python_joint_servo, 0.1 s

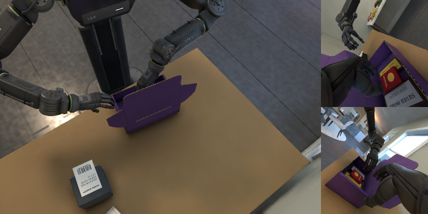R joints 37 66 -52 113 119 -46 -70, 428 -151 158, 14 39 -91, 4 91 40, 57, tips 13 5 105, 18 74 105, 3 74 105, -11 75 102, -23 76 91. L joints 52 47 -79 125 46 -46 -4, 414 34 105, 31 -5 -95, -17 98 -10, 35, tips 13 -15 104, 17 -63 105, 3 -63 105, -11 -64 102, -23 -66 92. Torso joints 736. Base. Camera 943 -167 1038, -42 21 -88, 44 90 1
right.servo_j([0.645, 1.144, -0.903, 1.978, 2.071, -0.797, -1.230])
right.gripper.move(0.057)
right.move_thumb(0.013, 0.005, 0.105)
right.move_index(0.018, 0.074, 0.105)
right.move_middle(0.003, 0.074, 0.105)
right.move_ring(-0.011, 0.075, 0.102)
right.move_little(-0.023, 0.076, 0.091)
left.servo_j([0.911, 0.822, -1.371, 2.184, 0.797, -0.810, -0.076])
left.gripper.move(0.035)
left.move_thumb(0.013, -0.015, 0.104)
left.move_index(0.017, -0.063, 0.105)
left.move_middle(0.003, -0.063, 0.105)
left.move_ring(-0.011, -0.064, 0.102)
left.move_little(-0.023, -0.066, 0.092)
torso.move(0.736)
base.move(0.000, 0.000, 0.000)

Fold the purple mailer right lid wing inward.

right.servo_j([0.632, 1.148, -0.890, 1.961, 2.110, -0.781, -1.215])
right.move_thumb(0.013, 0.004, 0.105)
right.move_index(0.018, 0.075, 0.105)
right.move_middle(0.003, 0.075, 0.105)
left.servo_j([0.892, 0.785, -1.389, 2.114, 0.798, -0.779, -0.098])
left.move_thumb(0.013, -0.015, 0.105)
